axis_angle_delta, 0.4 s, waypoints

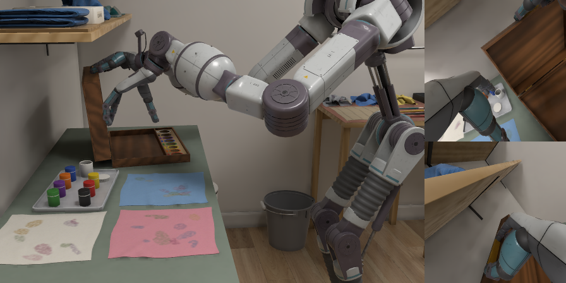R 947 -138 314, 94 12 -30, 13 -99 0, 42, tips 22 14 153, 22 98 154, 8 55 79. L 809 111 189, 0 0 -100, -100 0 0, 119, tips 22 14 152, 30 -130 154, 6 -130 154. Base. Camera 712 1601 553, -10 -95 -29, -99 11 0

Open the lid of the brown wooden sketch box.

right position: 1.1 0.1 -0.4; rotation: -0.81 0.08 0.58 0.3; gripper: 2.7; thumb: -0.2 2.7 -0.4; index: 0.3 -2.7 -0.5; middle: 0.0 0.0 0.0
left position: 0.0 0.0 0.0
